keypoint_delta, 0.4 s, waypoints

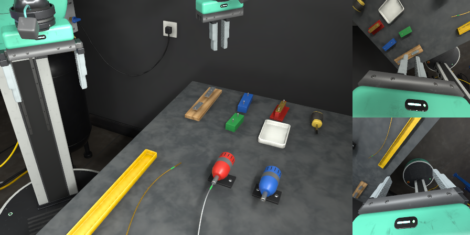R -239 286 543, 0 100 0, -89 0 -45, 110. L 115 299 819, 7 100 3, -94 7 -34, 18. Camera 1403, 0 55 84, 100 0 0

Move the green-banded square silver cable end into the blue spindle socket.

R500500500499500500499500500 L435555372557499506558481480
